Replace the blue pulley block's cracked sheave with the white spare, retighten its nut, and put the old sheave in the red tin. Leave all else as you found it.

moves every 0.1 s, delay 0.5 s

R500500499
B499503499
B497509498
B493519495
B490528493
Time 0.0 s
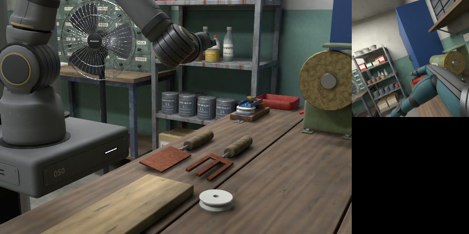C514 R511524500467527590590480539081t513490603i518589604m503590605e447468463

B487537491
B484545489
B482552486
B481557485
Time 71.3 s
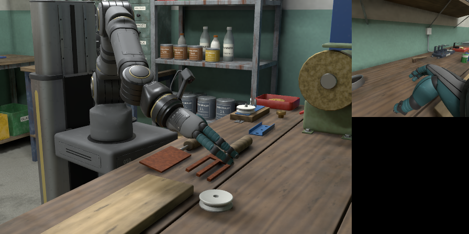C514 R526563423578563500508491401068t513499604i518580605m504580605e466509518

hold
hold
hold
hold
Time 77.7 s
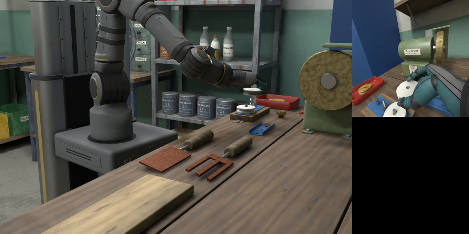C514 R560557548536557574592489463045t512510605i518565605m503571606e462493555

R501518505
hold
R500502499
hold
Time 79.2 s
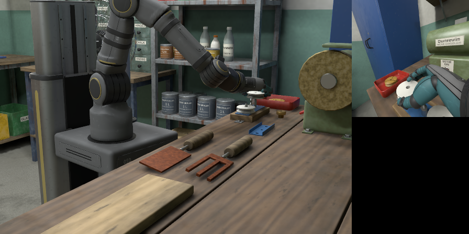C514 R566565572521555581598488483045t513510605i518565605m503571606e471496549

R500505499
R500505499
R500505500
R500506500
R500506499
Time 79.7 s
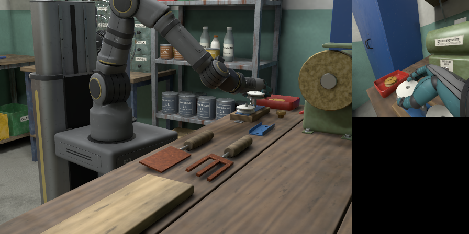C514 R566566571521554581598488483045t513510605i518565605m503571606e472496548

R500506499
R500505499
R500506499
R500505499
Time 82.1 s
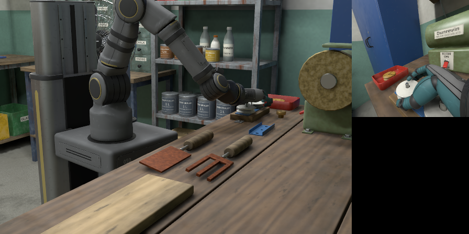C514 R566573571521553582598487483051t513507605i519567605m503574606e476499543

R494498440493510504500m500499499
R494502436492511504500
R494503435492511504500
R494505435492511504500
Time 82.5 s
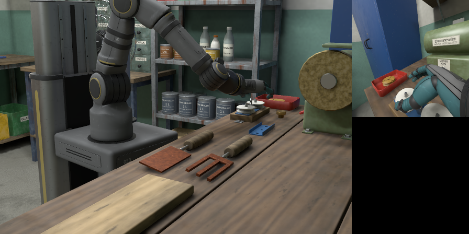C514 R566565568522555580597487482063t513503605i518578606m503578606e471496548

R494511441493510503500
R495517449494509503500
R496523465496506502500
R498525481
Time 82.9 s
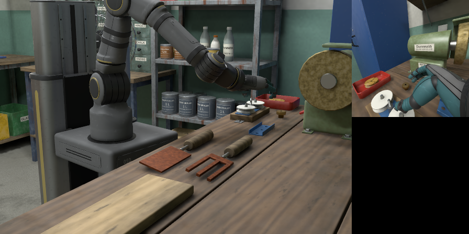C514 R565562549529562573595489472061t513502605i518576605m503575605e468495548

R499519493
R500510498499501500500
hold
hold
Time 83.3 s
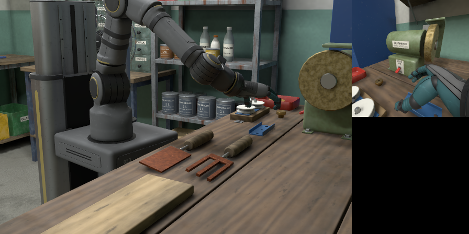C514 R564566528534569564592490461061t513502605i518576605m503576605e469496544

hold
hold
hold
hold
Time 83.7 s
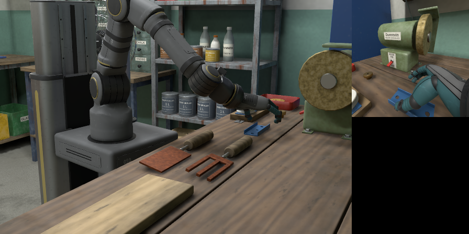C514 R563573523535571561591490459061t513502605i518576605m503576605e471498539

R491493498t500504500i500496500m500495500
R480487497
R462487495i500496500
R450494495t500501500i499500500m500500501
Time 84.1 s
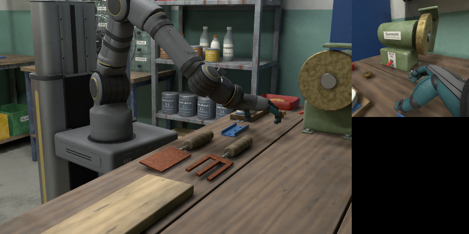C514 R563573523536571561590490459061t513502605i518576605m503576605e471498540

R453505495t500504500i500497500m500498500
R464512496t500501500i500498500m500499500
R480511498t500503500i500498500m500498500
R491506499t500510499i500494499m500496499
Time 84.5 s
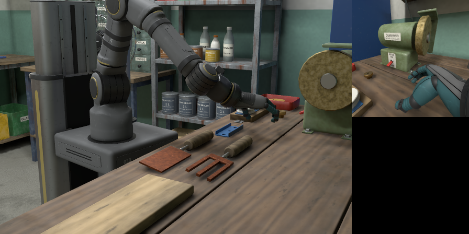C514 R561571523536571561590490458055t513505605i518573605m503572605e469497542

Rt500501500i500499500m500499500
Ri500502500m500501500
hold
hold
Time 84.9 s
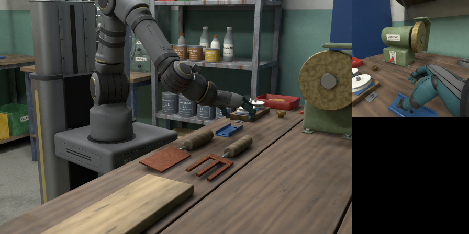C514 R546571521536571560590489458050t513508605i518570605m503570605e463495547

R498497499m500501500
R495494498
R494498498
R494504498501500500500
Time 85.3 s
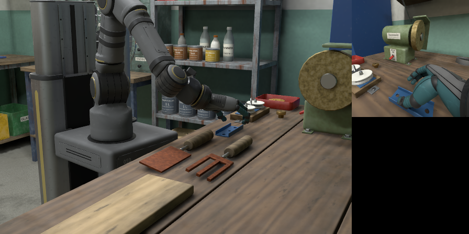C514 R543573521536571561590490459045t513511605i518568605m503569605e463495547

hold
R498503499
hold
hold
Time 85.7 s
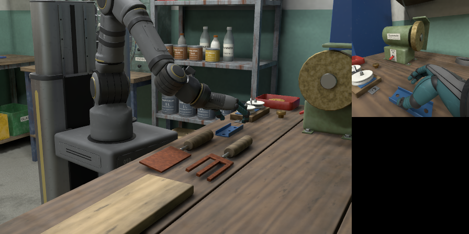C514 R542572521536571561590490459048t513509605i518570605m503570605e462494548

hold
R500505500
R500511500499500500500
R500515500
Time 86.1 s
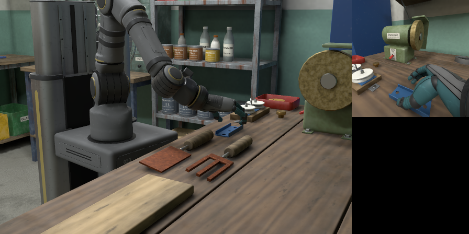C514 R541573520536570561590490458048t513509605i518570605m503570605e462495547

R500514500
R500510500
hold
hold
Rt499499500
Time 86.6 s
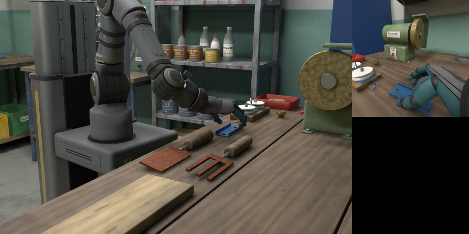C514 R541576520536571561590490459048t513509605i518570605m503570605e463495546

hold
Rt498502499i500497500m500497500
Rt499508500i500491500m500492500
R501502499500499500500t499512500i500488500m500488500
Rt499512500i500488500m499488500
R500502500501500500500t499501500i500501500m499488500
Rt500507498i500497499m499498499
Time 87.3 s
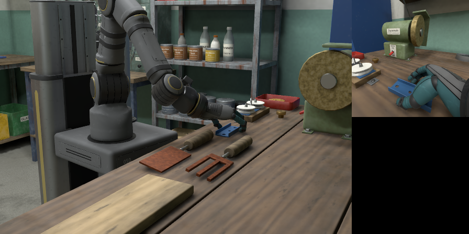C514 R541578520536571561590490459048t514509605i518570605m504570605e464496544

Rt501517495i499491497m499496497
Rt502525493i499486496m499493497
Rt502522493
Rt502523494i499483496m500490498
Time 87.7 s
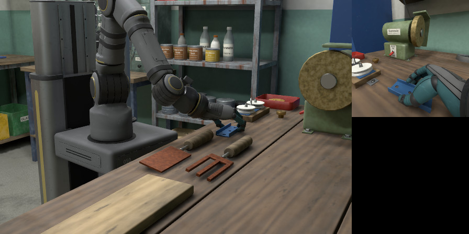C514 R541578520536571561591489459033t513516605i518560606m504564606e464496543

R500500500
R501491501
R502481504
R507470513t501520495i500486496
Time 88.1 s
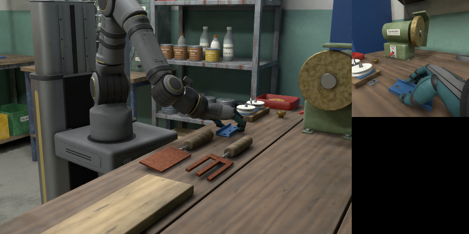C514 R541578520537570561590489459032t513518604i518561605m504564605e464496543

R512466524t501516496i500489497m500493498
R519468538500501500500t501518495i500487496m500492497
R523473548t501521494i499486496m501491497
R526477554499501499500t502523493i499484495
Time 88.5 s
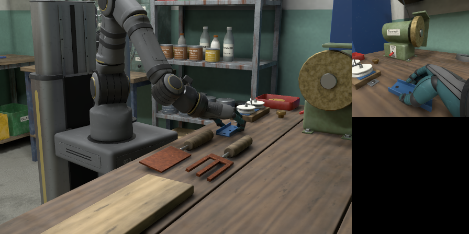C514 R541577521536570561590490459031t513518604i517560606m503563605e464496544

R527478555
R527478556
R527480555500501499500
R525488551e495501514
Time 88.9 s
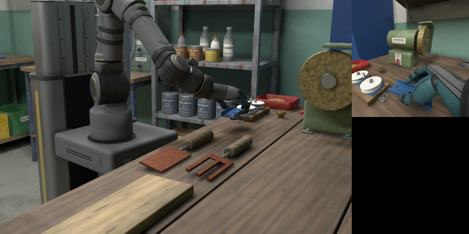C514 R547565532536571561590490458031t513518604i518560605m503563605e459493558

R522499545500501499500
R515512530
R508519516
R502516505
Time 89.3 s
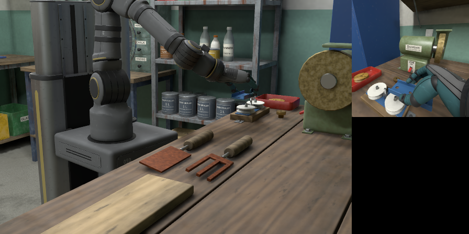C514 R555559550537571560590489458031t513518604i517560605m504563605e455493565

hold
hold
R500501499
hold
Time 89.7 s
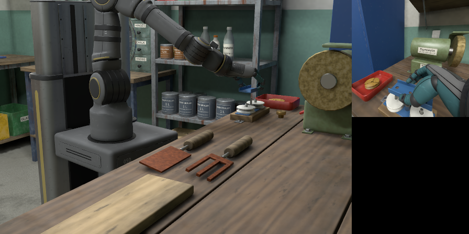C514 R562559564538571559589488457031t513518604i517560605m504563605e455493568

R500500499
hold
R500501499502501498500
R500502498504503495500
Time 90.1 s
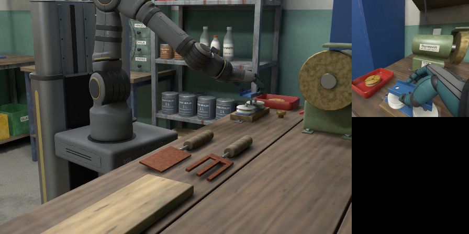C514 R562562565538571559589488457031t513518604i517560605m504563605e456493565

R501504498
R500505498
R500506499
R500505499
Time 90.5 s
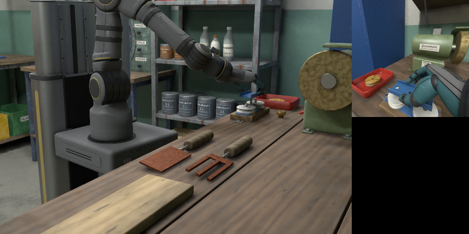C514 R562563565538571559589488457031t513518604i517560605m504563605e457493565

R500505499
R500505499
R500505499
R500505499
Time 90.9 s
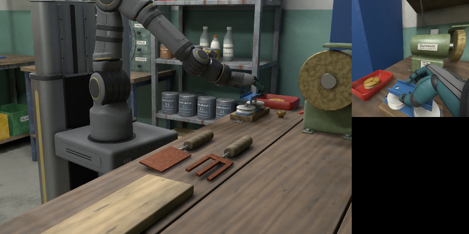C514 R563564565543567561588486454031t513518604i517560605m504563605e458493564

R500506499
R500506499
R500506499
R500505499
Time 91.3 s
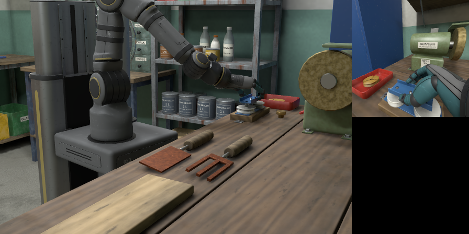C514 R563566565543567561588486454031t513518604i517560605m504563605e459493563

hold
hold
hold
R500501500t500517496i500488497m500493498
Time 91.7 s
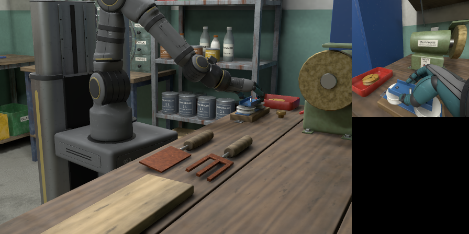C514 R563568565543567561588486454031t513518604i517560605m504563605e460493561

Rt500506499i500496499m500497499
Rt500499500i500501500m500501500
R500499500t500499500i500502500m500501500
R500491499t500498500i500502500m500502500
R501482499499499500500t500498500i500503500m500502500
R505477498495495501500t500494500i500507500m500505500
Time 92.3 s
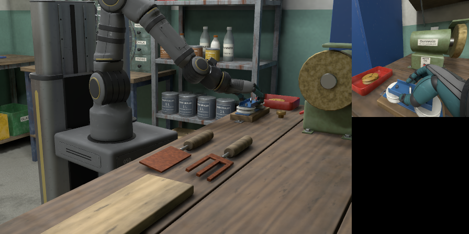C514 R563569565543567561588486454031t513518604i518560605m504563605e461493560

R509478497491491501500t500494500i500507500
R512484496488487502500m500502500
R514491496486485502500
R514496495485484503500
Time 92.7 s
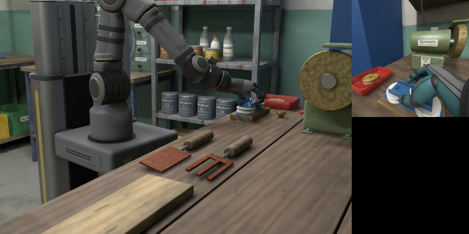C514 R563568565543567561588486454036t513515604i518562605m504566605e461493561

R514499495485484503500
R514500496485485502500
R514501496485485502500
R514501496484484502500
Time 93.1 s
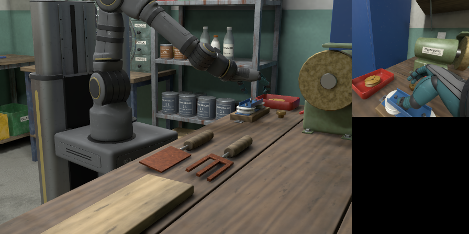C514 R565561564535574558592483466047t513510604i518569605m504570605e459493562

R514502496484484502500
R514502496484484502500
R514502496485485502500
R514502496485485503500
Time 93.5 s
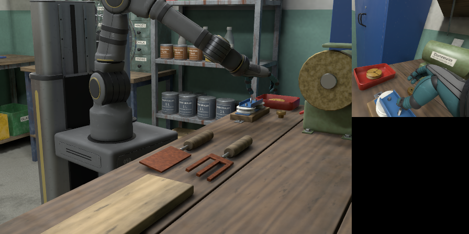C514 R571561563521586547598481490047t513509604i518569605m504569605e466494555

R514502497485485503500
R514503497484485502500
R514505497484484502500
R513508497485485502500
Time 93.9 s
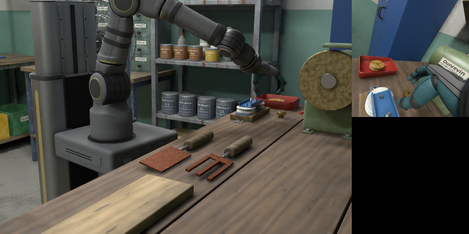C514 R575562562512593535598483510047t513509604i518569605m504569605e471495551

R512512497486485502500
R509517497488488502500
R507520498492492501500
R504515499
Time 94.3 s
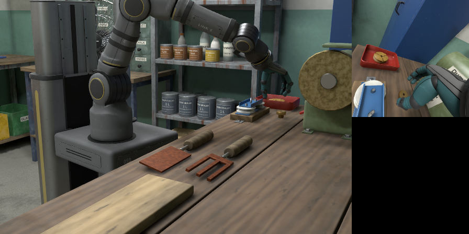C514 R580564560505598518595490531047t513509604i518569605m504569605e478498547

R501508499498498500500
hold
hold
hold
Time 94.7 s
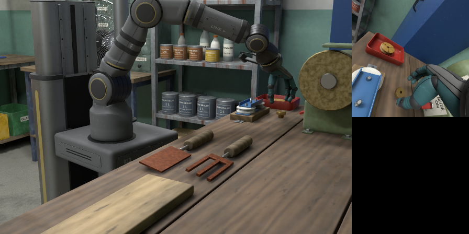C514 R583568559500600503588498547047t513509604i518569605m504569605e485502546

R500504500t500503500i500499500
R499508500500501500500t500509500i500495500m500497500
R499512500t499503500i500498500
R499512499t500506499i500496499
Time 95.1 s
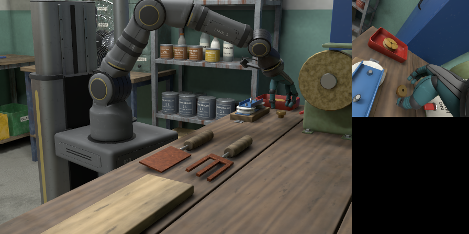C514 R584572559500600500587500549047t513509604i518569605m504569605e487503545

R500509499t500498500i499500500
Ri500501500
hold
hold
hold
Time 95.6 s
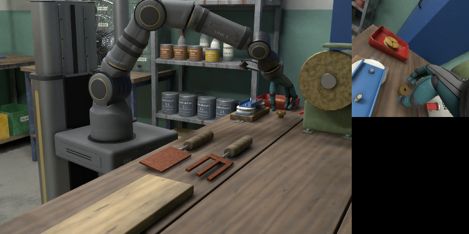C514 R584575559500600500587500549040t513514604i518566605m504567605e488504545

Rt500506500i500494500m500494500
R499499500500499500500t500511500i500489500m500488500
Rt500512500i500488500m500488500
R499499499501500500500t500511500i500489500m500489500
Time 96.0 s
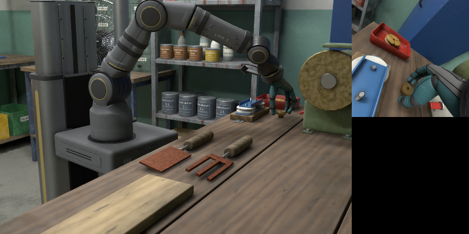C514 R584576559500600500587500549041t513513604i518566605m504567605e488504545

Rt500502499i500500499m500500499
R500500499t501508497i499497498m500499498
Rt501515495i499494497m500497497
hold
Rt501514496i500490498m500493498
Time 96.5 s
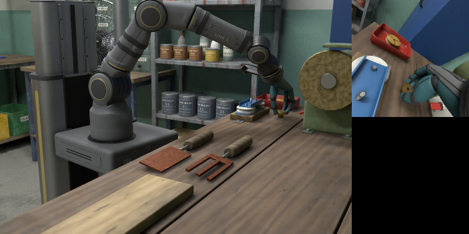C514 R584576559500600500587500549023t513521605i518556606m504557606e488504545

R499497499
R497489500500497500500
R494481500500493500500
R490478501500486500500
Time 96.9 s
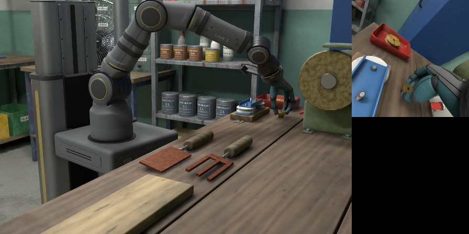C514 R584576559500600500587500549021t513523604i517556605m504557605e488504545

R487480502500481500500
R484483503500478500500
R483486503500478500500
R483487503500477500500
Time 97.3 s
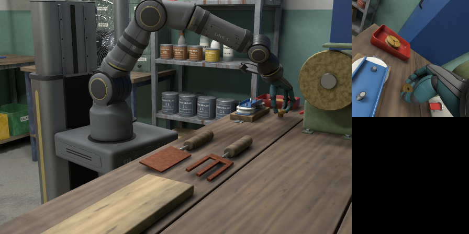C514 R584575559500600500586500551021t513523604i518556605m504557605e488504545

R484488502500477500500
R484488503501477500500
R484487503501477500500
R483488503500477501500
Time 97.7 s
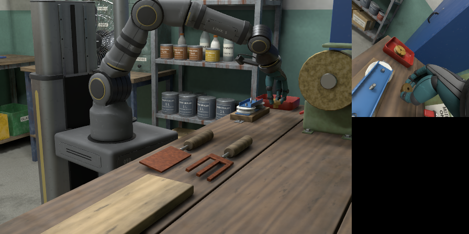C514 R579568560500600500573500568021t513523604i518556605m504557605e486503543

R483488503500477501500
R483488503500477501500
R483488503500477500500
R484489502500477500500
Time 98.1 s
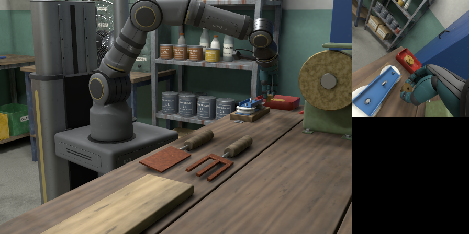C514 R573564561500600500552500586021t513523604i518556605m504557605e485504541

R485493502500478500500
R487501502500482501500
R490509502500487501500
R494509501
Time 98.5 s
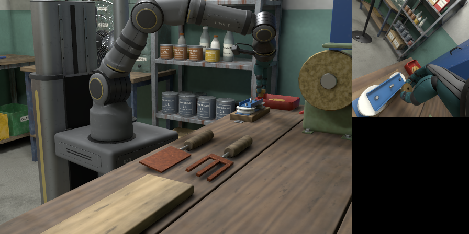C514 R567559563500600500522500597021t513523604i518556605m504557605e486505539

hold
R499501499500499500500t500514496i499491497
hold
hold
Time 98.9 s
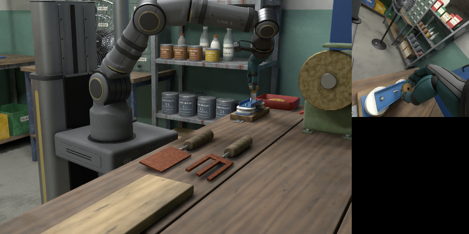C514 R563558563500600500501500600021t513523604i518556605m504557605e487506539

R500500500501500500500
R499501499502500500500
R499502499503500499500
R499504499503500499500
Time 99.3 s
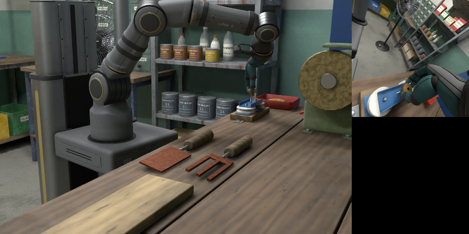C514 R562560564500600500497500600021t513523604i518555605m504557605e488506538

R499505499
R499505499
R499505499
R500506499
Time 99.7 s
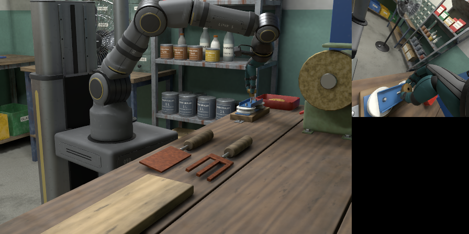C514 R562561564500600501497499600021t513523604i518555605m503557605e488507538

R500506499
R500505500
R500505500
hold
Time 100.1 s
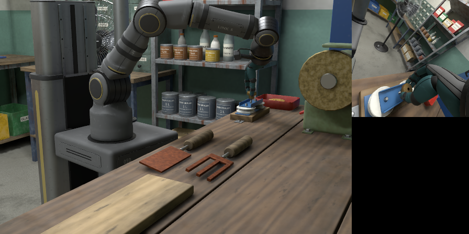C514 R561563564500600503497497600021t513523604i518555605m503557605e488507537

hold
hold
R500500500498500500500
R500500500497504500500
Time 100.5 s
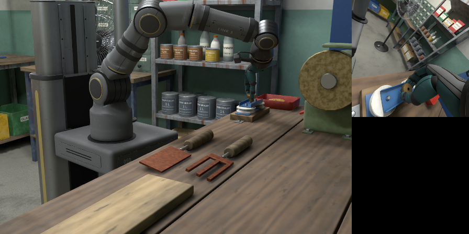C514 R561565564500600503497497600021t513523604i518555605m503557605e488507537

R500500501497521500500
R501500501499541500500
R501501501500556500500
R501501500500562500500
R501501500500563500500
